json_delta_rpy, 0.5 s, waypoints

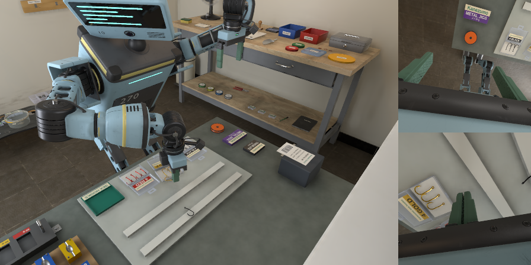R 549 -179 46, 1 1 -100, 91 -42 0, 1. L 429 228 318, 0 0 -100, 0 -100 0, 110. Base. Camera 1045 -602 687, -56 60 -57, 72 69 2

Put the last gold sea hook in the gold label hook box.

{"right": {"position": {"x": -48.6, "y": -12.4, "z": -0.1}, "rotation": {"roll": -0.6, "pitch": 0.9, "yaw": -56.4}, "grip": 0.00}, "left": {"position": {"x": -0.1, "y": -0.1, "z": -0.3}}, "base": {"forward": -0.1, "left": 0.0, "turn_left": 0.0}}
